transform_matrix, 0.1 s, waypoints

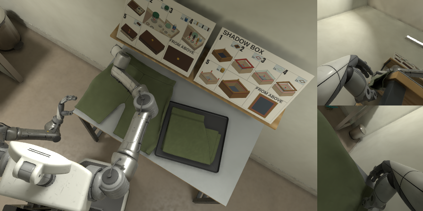R 858 -42 821, 42 -28 -86, 51 86 -3, 56, tips 13 15 134, 25 86 135, 6 87 135, -11 87 131. L 509 154 745, 48 -86 18, -68 -49 -54, 45, tips 14 -20 134, 25 -81 135, 7 -81 135, -12 -82 132. Base. Camera 42 -335 2322, 34 0 -94, 22 -97 8
right matrix: -0.752 0.510 0.419 0.858 0.429 0.860 -0.277 -0.042 -0.501 -0.029 -0.865 0.821; gripper: 0.056; thumb: 0.013 0.015 0.134; index: 0.025 0.086 0.135; middle: 0.006 0.087 0.135; ring: -0.011 0.087 0.131
left matrix: -0.549 -0.683 0.482 0.509 -0.139 -0.494 -0.858 0.154 0.824 -0.538 0.176 0.745; gripper: 0.045; thumb: 0.014 -0.020 0.134; index: 0.025 -0.081 0.135; middle: 0.007 -0.081 0.135; ring: -0.012 -0.082 0.132
base: 0.000 0.000 0.000

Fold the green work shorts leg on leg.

right matrix: -0.745 0.516 0.422 0.857 0.433 0.856 -0.284 -0.044 -0.508 -0.029 -0.861 0.821; gripper: 0.033; thumb: 0.014 0.036 0.131; index: 0.024 0.074 0.134; middle: 0.006 0.081 0.134; ring: -0.011 0.082 0.131
left matrix: -0.549 -0.683 0.482 0.508 -0.139 -0.494 -0.858 0.154 0.824 -0.538 0.176 0.744; gripper: 0.041; thumb: 0.014 -0.022 0.134; index: 0.025 -0.080 0.135; ring: -0.012 -0.078 0.132
base: 0.000 0.000 0.001
